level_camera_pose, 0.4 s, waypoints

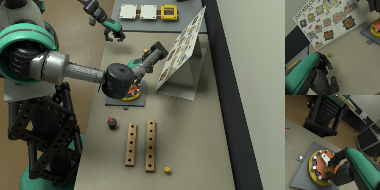R -42 972 1030, -4 100 0, -97 -4 24, 14, tips 17 32 124, 23 59 125, 7 62 125, -10 40 64, -21 39 58. L -143 952 1316, 1 100 0, -100 1 4, 11, tips 17 -28 106, 17 -66 108, 6 -44 74, -10 -40 66, -21 -39 59. Base. Camera 1051, 0 72 70, 100 0 0
R490743508496600500403496524014t500500500i500500500m500500500r500500500l500500500 L464738579501600500400501504011t500500500i500500500m500500500r500500500l500500500 B500500500

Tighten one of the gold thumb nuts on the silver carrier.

R489743508498600501438497578000t499519494i499493498m499493497r500500496l501500496 Lt501500500m500500499
